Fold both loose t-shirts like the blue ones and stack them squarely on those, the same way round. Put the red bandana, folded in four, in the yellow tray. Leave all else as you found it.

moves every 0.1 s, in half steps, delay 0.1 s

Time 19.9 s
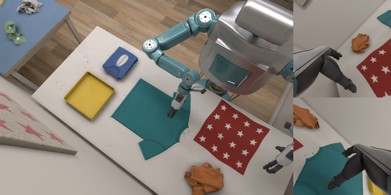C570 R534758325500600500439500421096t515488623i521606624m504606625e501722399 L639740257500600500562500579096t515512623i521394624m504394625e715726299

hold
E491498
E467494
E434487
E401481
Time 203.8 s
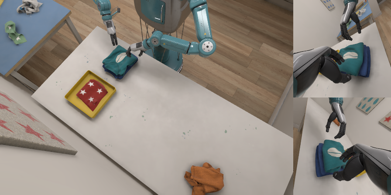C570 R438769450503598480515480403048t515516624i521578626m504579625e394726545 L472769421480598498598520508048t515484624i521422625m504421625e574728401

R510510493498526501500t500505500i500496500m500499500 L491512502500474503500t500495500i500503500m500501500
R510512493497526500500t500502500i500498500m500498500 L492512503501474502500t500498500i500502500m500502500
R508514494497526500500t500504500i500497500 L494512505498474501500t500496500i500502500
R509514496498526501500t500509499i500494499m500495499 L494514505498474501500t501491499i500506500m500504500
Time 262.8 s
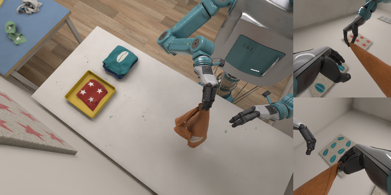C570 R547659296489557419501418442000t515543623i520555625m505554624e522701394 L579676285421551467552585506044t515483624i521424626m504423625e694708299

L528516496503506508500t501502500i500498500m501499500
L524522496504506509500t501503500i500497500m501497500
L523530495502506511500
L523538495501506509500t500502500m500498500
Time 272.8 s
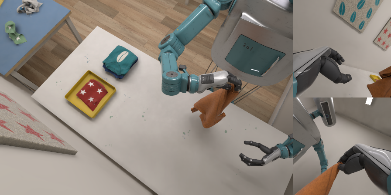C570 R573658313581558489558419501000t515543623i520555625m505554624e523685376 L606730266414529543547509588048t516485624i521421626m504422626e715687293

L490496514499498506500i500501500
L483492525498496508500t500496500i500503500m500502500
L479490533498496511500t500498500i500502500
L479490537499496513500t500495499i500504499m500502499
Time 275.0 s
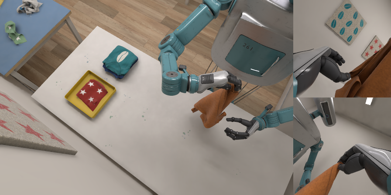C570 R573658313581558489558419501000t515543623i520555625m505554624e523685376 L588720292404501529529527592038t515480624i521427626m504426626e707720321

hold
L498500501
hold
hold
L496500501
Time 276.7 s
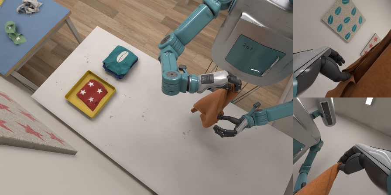C570 R573658313581558489558419501000t515543623i520555625m505554624e523685376 L574720295404500530529527592036t515479624i521428626m504427625e694726325

L486498500
L490498499
L493500500t500498500i500502500m500503500
Lt500497500i500503500m500502500
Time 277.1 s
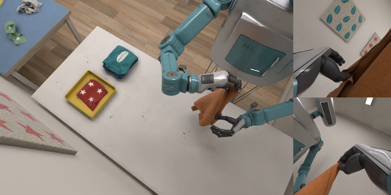C570 R573658313581558489558419501000t515543623i520555625m505554624e523685376 L572720295404500530529527592035t515479624i521428626m504428626e692726325

Lt500491499i500506499m500503499
L501500502t500496500i500503500m500504500
Li500503500m500502500
L501500502t501493498i500506499m500504499
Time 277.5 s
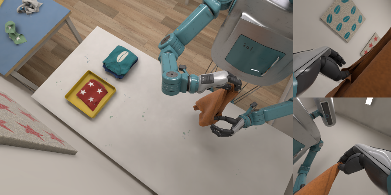C570 R573658313581558489558419501000t515543623i520555625m505554624e523685376 L572720295404501530529527592026t515473624i521433625m505432625e692727326

L499502503t500497500i500504500m500504500
L499502503t500497500i500503500m500504500
Lt499500501i500503501m500504501
L501500502t499498500m500505500
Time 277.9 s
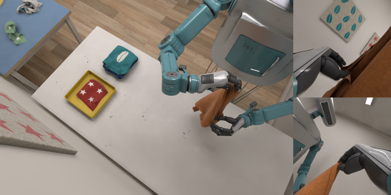C570 R573658313581558489558419501000t515543623i520555625m505554624e523685376 L572720296404500530529527592017t515469624i521438625m505436625e692727326

L502500503t500497500i501505500m500505500
Lm500505500
L499500503t500497501i500506500m500505500
L499500503t500497501i500505500m500505500
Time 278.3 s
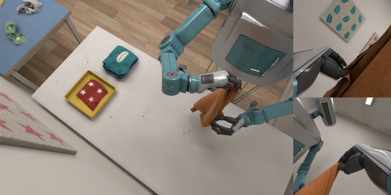C570 R573658313581558489558419501000t515543623i520555625m505554624e523685376 L572720296404500530529527592009t515467624i521443626m505442625e692727326

Lt500496500i500506500m500505500
Lt500494500i500506500m500505500
Lt500494500i500506499m499505500
Lt500494500i500506499m499505500
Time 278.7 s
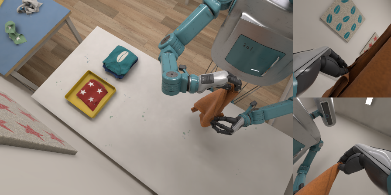C570 R573658313581558489558419501000t515543623i520555625m505554624e523685376 L572720297404500530529527592000t515463625i522448626m504448626e692727327

Lt500493499m500506499
Lt501488496i499508497m501503498
Lt502481493i498513495m501505497
Lt502475490i497517493m501506496
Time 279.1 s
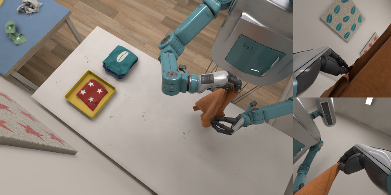C570 R573658313581558489558419501000t515543623i520555625m505554624e523685376 L572720297404500530529527592000t515462625i523450626m504450626e692727327

hold
hold
hold
hold
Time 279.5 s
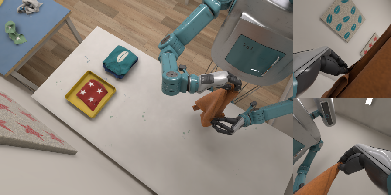C570 R573658313581558489558419501000t515543623i520555625m505554624e523685376 L572720297404501530529527592000t514461625i521451625m505451625e692727327

L500500500
hold
hold
hold
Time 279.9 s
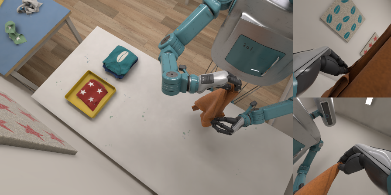C570 R573658313581558489558419501000t515543623i520555625m505554624e523685376 L572720297404500530529527592000t514461625i521451625m505451625e692727327

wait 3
R500498500
R500492500 L500494500
R500484500e513496494 L500486500e501486497
R501476502e521490491 L500476500e501472497
R501468502e519480492 L501466502e501462497
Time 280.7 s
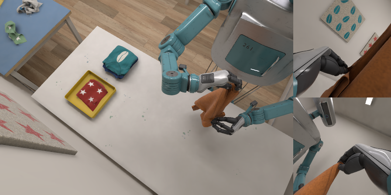C570 R573656313581558489558419501000t515543623i520555625m505554624e525684374 L572718297404500530529527592000t514461625i521451625m505451625e692724327

R500462500e517470494 L501460502e500460500
R500454500e516464492 L500454500e499458503
R500446500e515458490 L500448500e499458506
R500450500e512458492 L500448500e499458503
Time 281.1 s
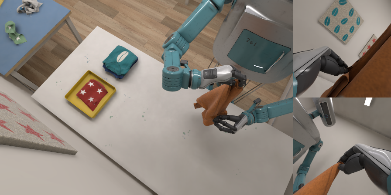C570 R573647313581558489558419501000t515543623i520555625m505554624e529676372 L572709297404501530529527592000t514461625i521451625m505451625e692716327

R500456500e509460496 L500454500e498458501
R500458500e509462496 L500460500e500458500
R500460500e508462497 L500462500e499458498
R502460499e508462497 L500460500e500458500
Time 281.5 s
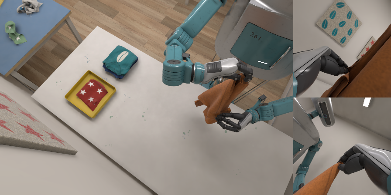C570 R573637314581558489558419501000t515543623i520555625m505554624e531668372 L572699297404500530529527592000t514461625i521451625m505451625e692707327

R500460500e508462497 L500460500e499458498
R500462500e506462498 L500462500e499458498
R500460500e506462498 L500460500e500458500
R500458500e508460497 L500460500e500458500
